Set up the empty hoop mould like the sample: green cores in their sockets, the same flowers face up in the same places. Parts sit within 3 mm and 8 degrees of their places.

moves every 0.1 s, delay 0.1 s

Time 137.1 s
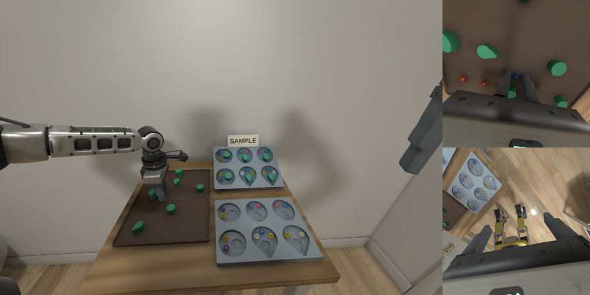C529 R564527280500600500590500456110e605489223 L450606354500600500510500401023e398532307

hold
L500500500500500500497
hold
L500497500
L500492501500500500496
L504487499500500500509
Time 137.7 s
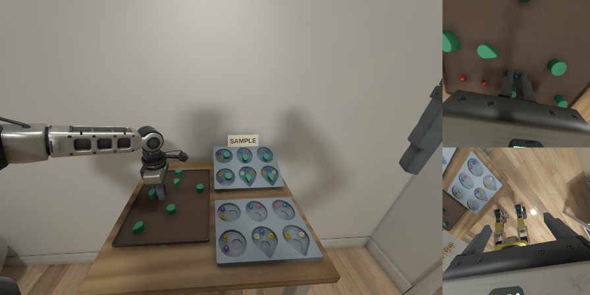C529 R564527280500600500590500456110e605489223 L450606354500600500510500401013e398532307

L512485496
L525485491
L539485487500501500500
L548488483e526487520
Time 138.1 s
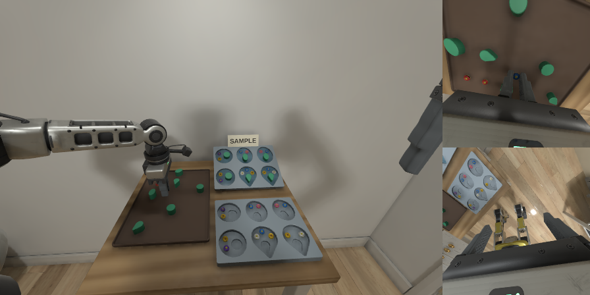C529 R564527280500600500590500456110e605489223 L455600352500600500510500401014e399530308

L552491481500501500500e530485521
L553493481
L553495482
L553496481499501500500
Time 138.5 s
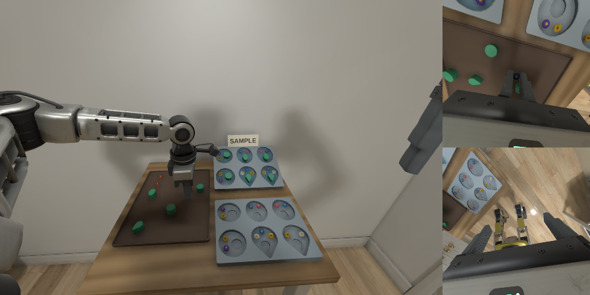C529 R564527280500600500590500456110e605489223 L477595344500600500509500400014e412525317

L552497481e544491517
L553498481e546490514
L553498482
L553499482500501499500
